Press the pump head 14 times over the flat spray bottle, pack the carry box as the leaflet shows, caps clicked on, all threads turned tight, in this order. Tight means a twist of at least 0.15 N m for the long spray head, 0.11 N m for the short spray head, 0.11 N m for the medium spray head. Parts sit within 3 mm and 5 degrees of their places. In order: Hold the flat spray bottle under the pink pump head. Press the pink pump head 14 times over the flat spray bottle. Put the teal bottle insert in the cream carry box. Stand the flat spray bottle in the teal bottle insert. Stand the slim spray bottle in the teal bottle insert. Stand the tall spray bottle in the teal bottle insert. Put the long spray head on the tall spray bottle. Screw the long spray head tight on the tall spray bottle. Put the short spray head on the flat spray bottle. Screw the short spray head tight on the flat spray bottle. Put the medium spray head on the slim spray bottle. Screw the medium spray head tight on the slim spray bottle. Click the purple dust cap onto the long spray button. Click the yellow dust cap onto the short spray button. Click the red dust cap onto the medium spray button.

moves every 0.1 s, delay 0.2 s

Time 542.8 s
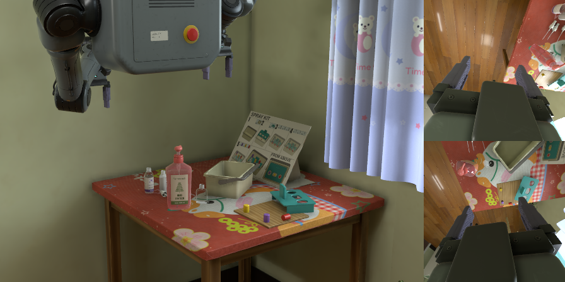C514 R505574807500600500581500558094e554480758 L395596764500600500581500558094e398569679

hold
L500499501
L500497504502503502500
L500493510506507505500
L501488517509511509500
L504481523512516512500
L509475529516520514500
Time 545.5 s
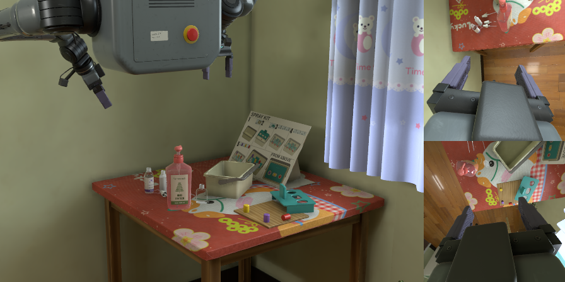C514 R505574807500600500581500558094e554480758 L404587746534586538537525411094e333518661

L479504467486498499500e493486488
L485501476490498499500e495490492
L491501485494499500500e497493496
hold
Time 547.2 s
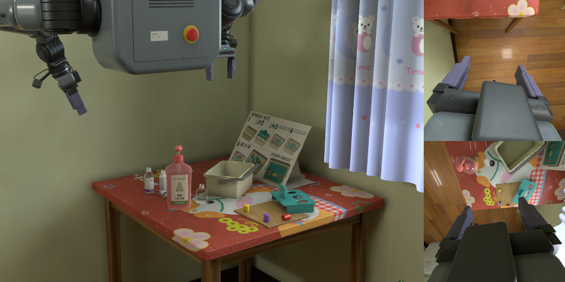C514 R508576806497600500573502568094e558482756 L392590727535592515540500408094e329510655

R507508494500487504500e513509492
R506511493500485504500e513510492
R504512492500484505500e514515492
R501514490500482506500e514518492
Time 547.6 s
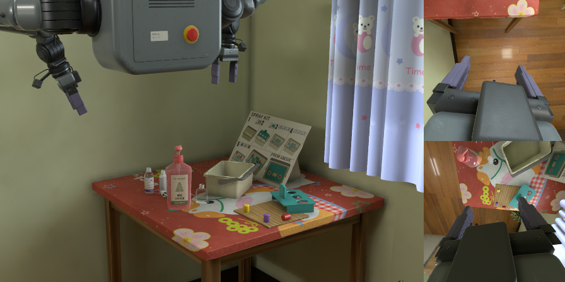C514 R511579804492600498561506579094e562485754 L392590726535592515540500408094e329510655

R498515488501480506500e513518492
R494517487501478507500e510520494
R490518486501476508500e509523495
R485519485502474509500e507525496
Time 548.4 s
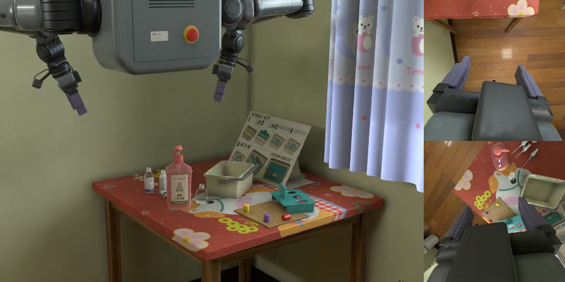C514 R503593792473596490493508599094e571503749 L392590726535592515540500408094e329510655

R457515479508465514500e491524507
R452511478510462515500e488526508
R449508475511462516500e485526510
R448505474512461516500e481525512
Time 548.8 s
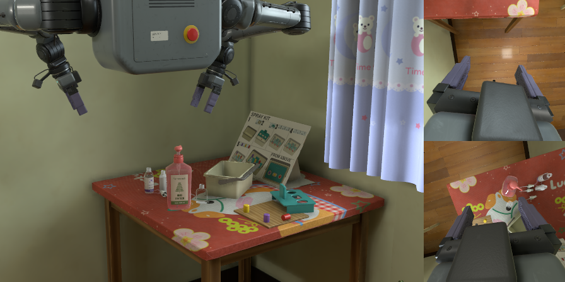C514 R486600783461590483444492582094e569517750 L392590727535592515540500408094e329510655

R447502473514460516500e477523514
R446499471515459517500e475519515
R447496469516458517500e471516517
R449492469517458517500e469512518
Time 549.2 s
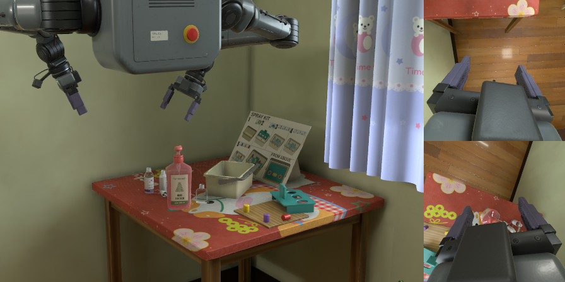C514 R460602769452583472412458524094e558530757 L392590727535592515540500408094e329510655

R451491468519458517500e466507519
R456491468520458517500e465502519
R461490469520458516500e465498518
R466490472520458515500e464494517
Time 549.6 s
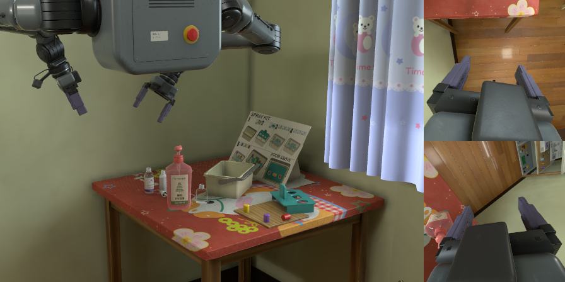C514 R440599757452580464428441463094e547534763 L392590726535592515540500408094e329510655

R471492474521458514500e465490516
R477494477521459513500e466485515
R482495481521460512500e467480514
R486495485521461511500e467477512
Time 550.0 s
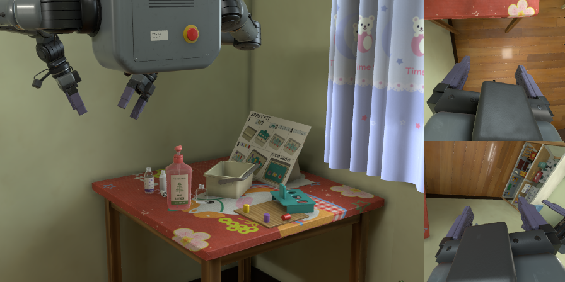C514 R426595744459582461482451415094e530531771 L392590727535592515540500408094e329510655

R490497489521462509500e469478509
R493499493520463507500e471477507
R496499497520464506500e472472506
R499499501519466504500e476472504
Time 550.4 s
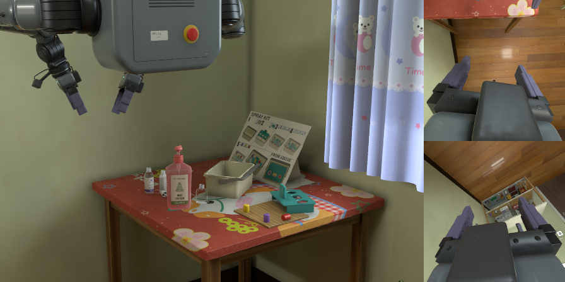C514 R421594738468588466542482411094e516522776 L392590726535592515540500408094e329510655

R501499503518468503500e477473502
R501500506516470502500e479471501
R503500509515472501500e482473499
R504499511515474499500e482474498
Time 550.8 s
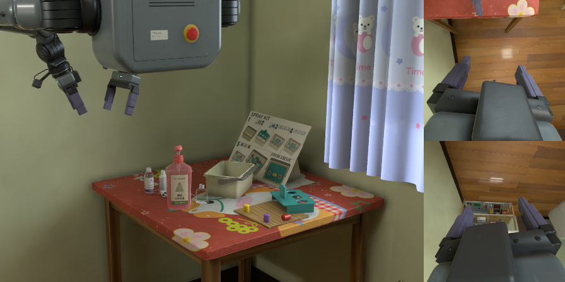C514 R420594739476595478582507443094e505510778 L392590727535592515540500408094e329510655

R505498512514476498500e484475497
R505498513513478498500e488477497
R505498513511481498500e489480496
R504497512510483498500e491480496
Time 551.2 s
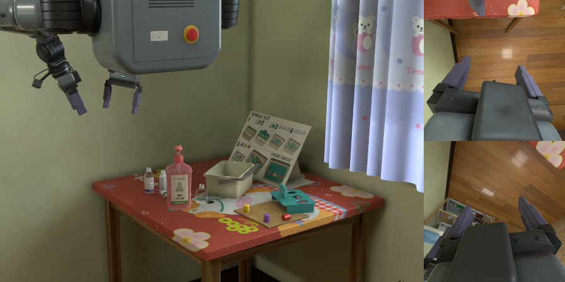C514 R422593745484598493598515485094e496496776 L392590727535592515540500408094e329510655

R504497511508485498500e491483495
R505497510507488497500e493486496
R504498509506491498500e494489496
R502498507505493498500
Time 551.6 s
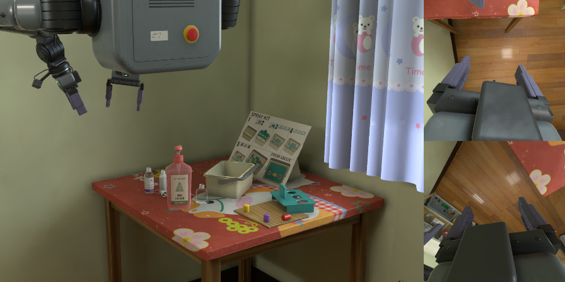C514 R424592750488599503599512510094e492489775 L392590727535592515540500408094e329510655

R502498505503495499500
R501499503501497499500
hold
hold
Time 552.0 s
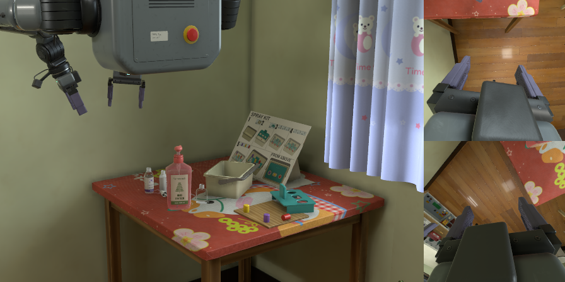C514 R425591752489599507598509519094e491486774 L392590727535592515540500408094e329510655

hold
hold
B502501496
B507502488
B512503478
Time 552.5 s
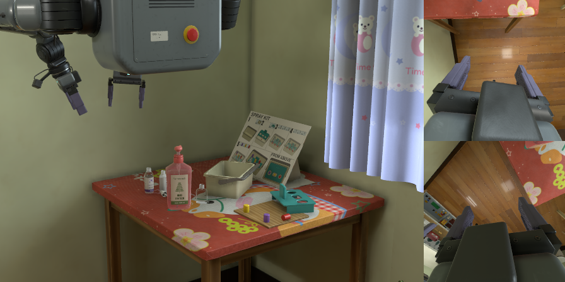C514 R425591752490599507598509519094e491486774 L392590727535592515539500408094e329510655

B516504470
B521505462
B525506455
B529507448
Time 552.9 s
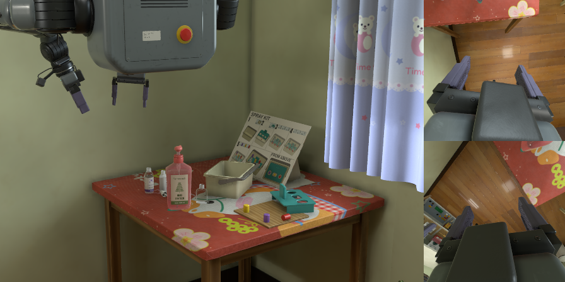C514 R429591760490599508599509510094e497486775 L394590737536592512531500405094e325510672

B532507441
B536508435
R500500501501500500500 B538508431
B540509427
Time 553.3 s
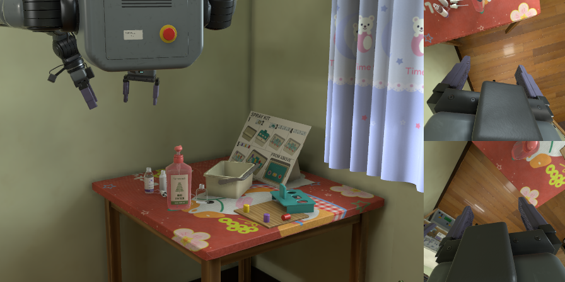C514 R437591772491599509599509495094e505486777 L399590755538592506516500401094e321510696

B542509424
B544509421
B544509420
B544509420
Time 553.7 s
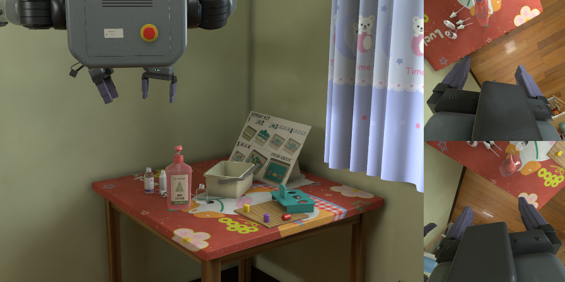C514 R455591790494599512595509469094e523486777 L414590783538592496490500400094e324510751

B544509420
B543509422
B542509424
B540508428
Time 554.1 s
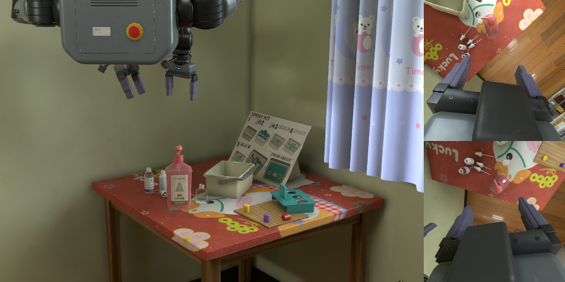C514 R476591802497599513584509447094e539486772 L434590805536592487466500406094e340510796

B537508432
B534507438
B531507444
B527507450
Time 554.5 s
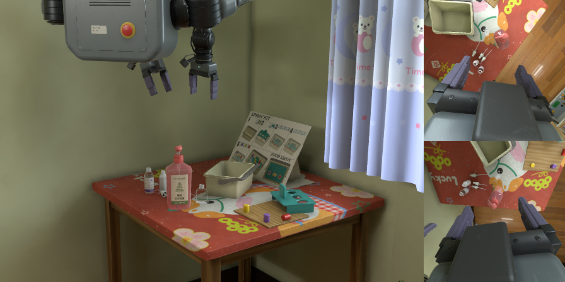C514 R496591807500599513571509430094e551486765 L456590820532592480447500415094e361510831

R500500499 B523506457
B519505465
B515503474
B510502482
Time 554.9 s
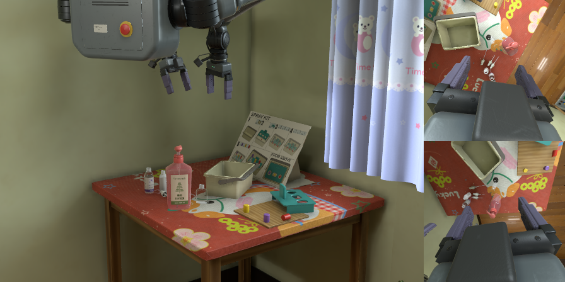C514 R509591809502599513561509421094e558486759 L471590827530592476436500423094e379510850

B505501490
hold
hold
hold
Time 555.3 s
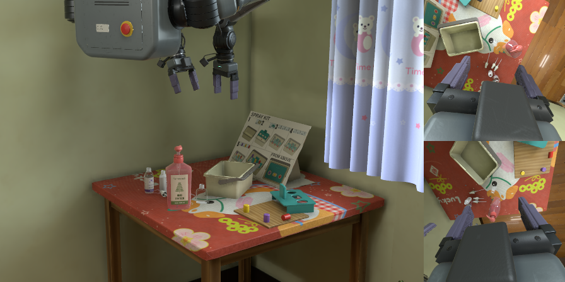C514 R513591809502599513558509419094e560486758 L475590828529592475434500425094e384510855

hold
hold
R500504500e500504500 L500504500e500504500
R500510500e500511500 L500510500e500510500
R500517499e500517500 L500517500e500517500
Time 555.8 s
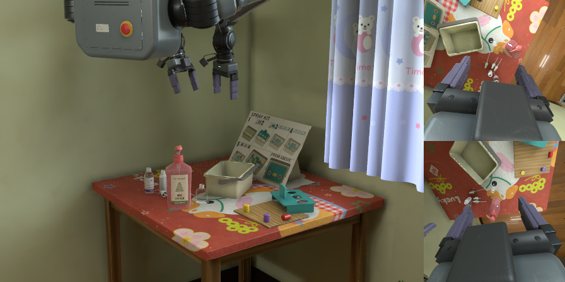C514 R513592809502599513558509419094e560487758 L475591828529592475434500425094e384511855

R500523500e500521501 L500523500e500521500
R500525500e500523501 L500525500e500522500
R500523500e500522500 L500523500e500522500
R500522500e500522500 L500521500e500522500
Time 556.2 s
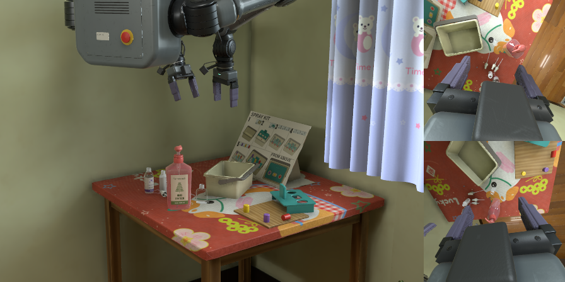C514 R513601809502599513558509419094e560496758 L475600828529592475434500425094e384520855

R500522500e500522500 L500521500e500522500
R500522500e500522500 L500522500e500522500
R500520500e500521500 L500521500e500522500
R500519500e500520500 L500520500e500520500
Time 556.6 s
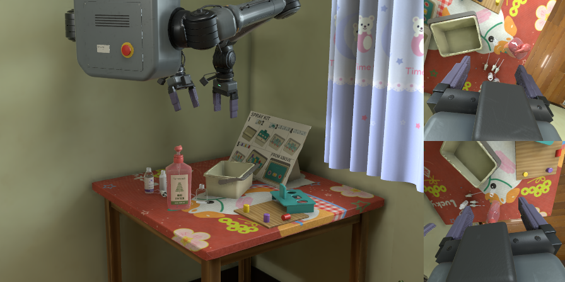C514 R513610809502599513558509419094e560503758 L475609828529592475434500425094e384527855

R500519500e500519500 L500519500e500519500
R500519500e500519500 L500518500e500519500
R500514500e500516498 L500514499e500516500
R500507500e500509498 L500507500e499510500
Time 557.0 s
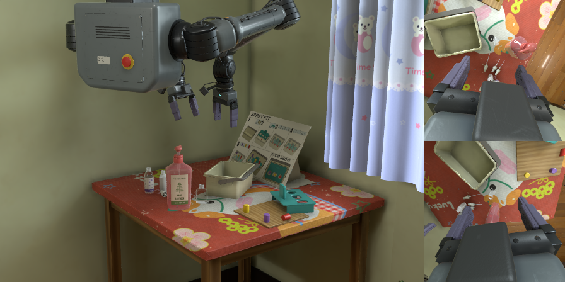C514 R513620809502599513558509419094e560514758 L475619828529592475434500425094e384538855

hold
hold
hold
hold
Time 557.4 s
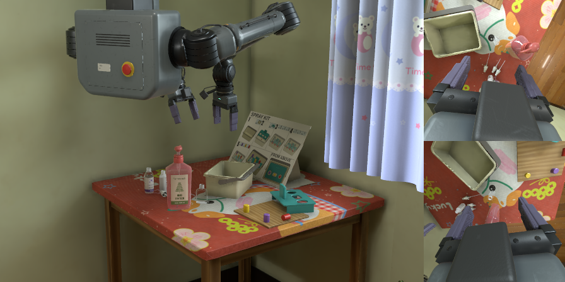C514 R513621809502599513558509419094e560517758 L475620828529592475434500425094e384541855

L504521493497500497460
L509540487494500494460
L510547484493500492460
L510546486493500492500
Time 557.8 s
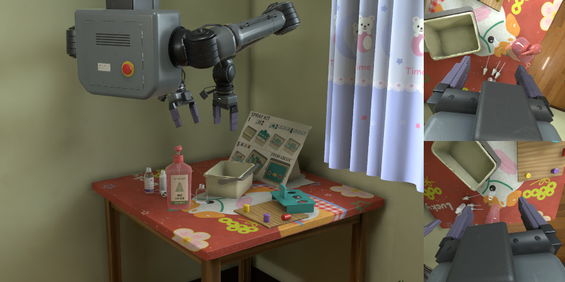C514 R512622809502599513558509419094e560517758 L477629825533590470433500425094e383548854

L510547487493499492500e499533493
L511546486493499492462e501533491
L510546486494500492500e501534489
L510545486494500492500e504533488
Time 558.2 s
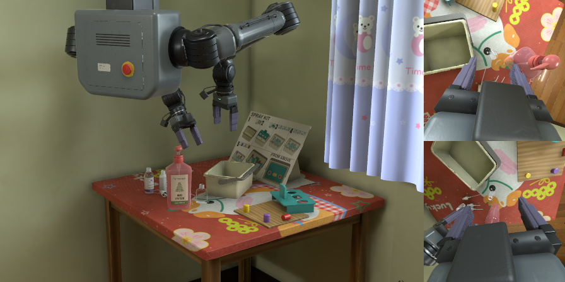C514 R512622809502599513558509419094e560517758 L482649819543582461434499425056e384563851

L509541487494499493500e505529488
L507534490495499494500
L505524493497500495500
L502514496498500497500
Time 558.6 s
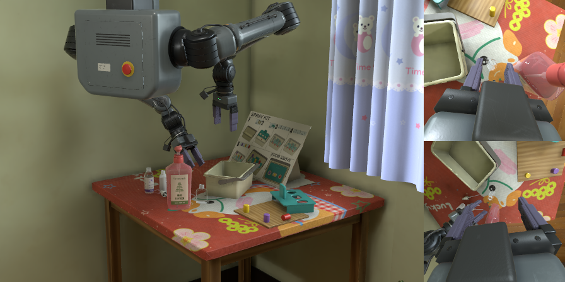C514 R513622808502599513558509419094e560517758 L486667813551573455434499425046e386575846

L501507498
L501504499
L500502499500500499500
hold
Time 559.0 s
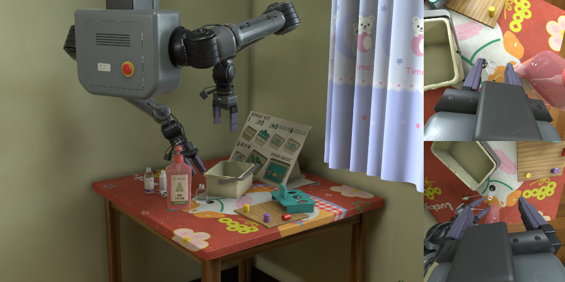C514 R512622809502599513558509419094e560517758 L487671812553571453434500425046e387579844

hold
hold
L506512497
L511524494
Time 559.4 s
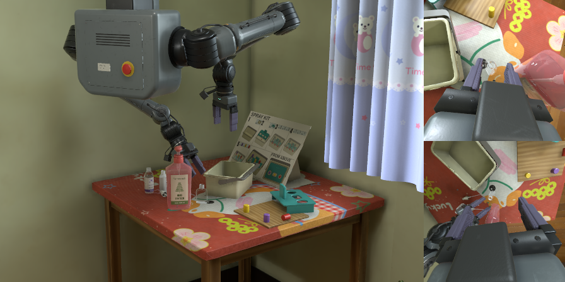C514 R513622809502599513558509419094e560517758 L487671812553571453434500425046e387579844

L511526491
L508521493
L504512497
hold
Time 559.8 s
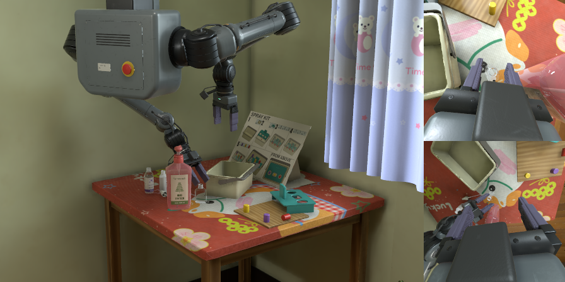C514 R513622808502599513558509419094e560517758 L491680809553570453434500425046e392584841

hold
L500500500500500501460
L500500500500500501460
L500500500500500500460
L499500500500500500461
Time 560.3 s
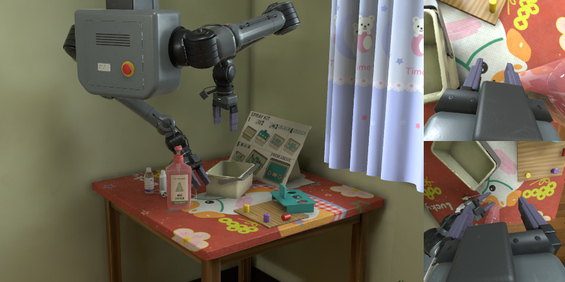C514 R512622809502599513558509419094e560517758 L491682809553571453434500425046e395585839

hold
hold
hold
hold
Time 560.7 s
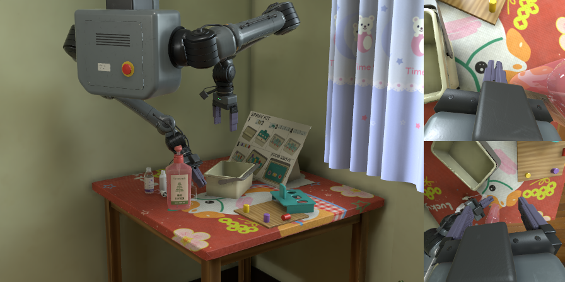C514 R513622809502599513558509419094e560517758 L491682809553571453434500425000e394585840

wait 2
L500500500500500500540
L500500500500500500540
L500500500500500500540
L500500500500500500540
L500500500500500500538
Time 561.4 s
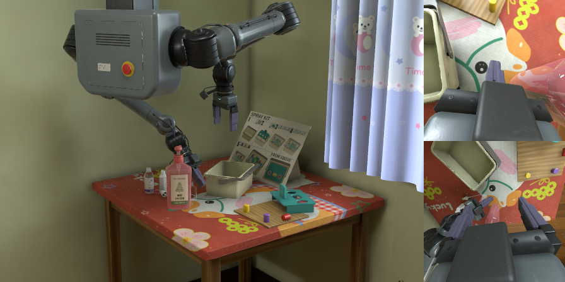C514 R513622809502599513558509419094e560517758 L491682809553571453434500425008e394585840

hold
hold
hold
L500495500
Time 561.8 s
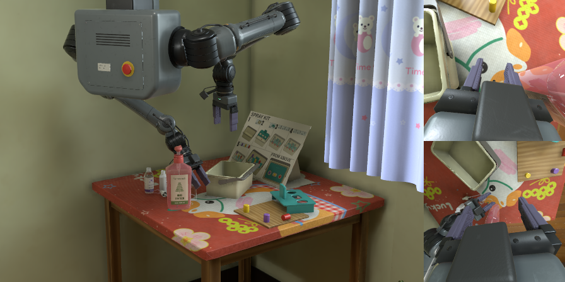C514 R513622809502599513558509419094e560517758 L491682809553571453434500425046e394585840

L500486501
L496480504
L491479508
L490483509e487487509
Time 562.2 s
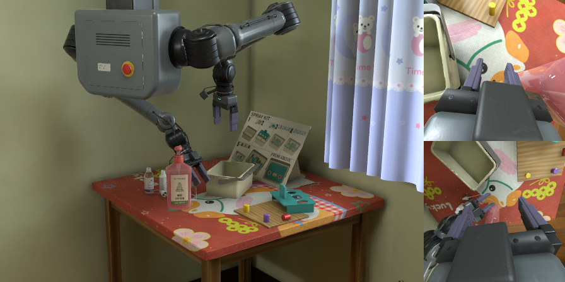C514 R513622809502599513558509419094e560517758 L490677810553571453434500425046e392583841

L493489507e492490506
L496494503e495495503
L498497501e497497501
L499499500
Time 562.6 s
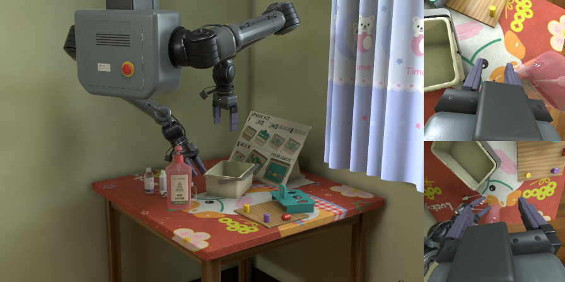C514 R513622809502599513558509419094e560517758 L487671813553571453434500425046e388579844

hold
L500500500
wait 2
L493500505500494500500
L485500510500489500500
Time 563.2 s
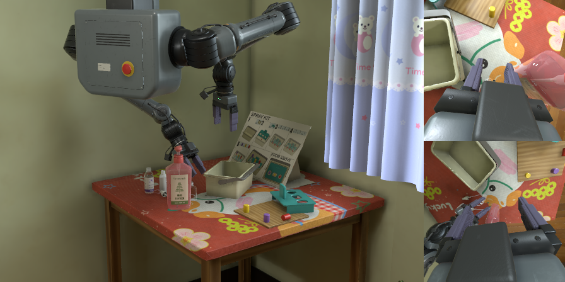C514 R513622809502599513558509419094e560517758 L487671813553571453434500425046e387578844

L480500512500487500500
L483500511500487499500
L485500510500489499500
L487500508500491500500
